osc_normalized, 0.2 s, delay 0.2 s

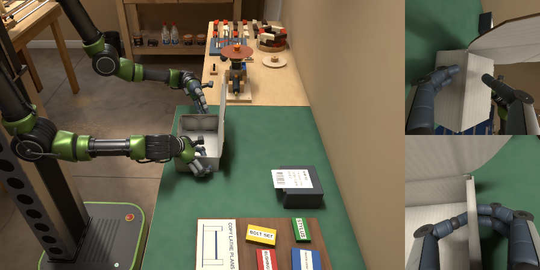R 598 -88 19, 69 3 -72, 1 -100 -3, 5, tips 0 -9 128, 12 13 131, -12 14 131. L 577 138 97, 44 -82 -37, 2 -41 91, 46, tips 0 25 141, 12 -31 146, -12 -45 145. Base. Camera 640 -872 813, -6 77 -64, 100 6 -3

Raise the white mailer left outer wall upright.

[0.000, 0.000, 0.000, 0.000, 0.000, 0.000, 1.00, 0.000, 0.000, 0.000, 0.000, 0.000, 0.000, 0.000, 0.000, 0.000, 0.007, -0.024, -0.062, 0.407, -0.028, 0.024, 0.53, 0.000, -0.004, -0.015, 0.000, 0.015, -0.009, 0.000, 0.013, -0.006, 0.000, 0.000, 0.000]
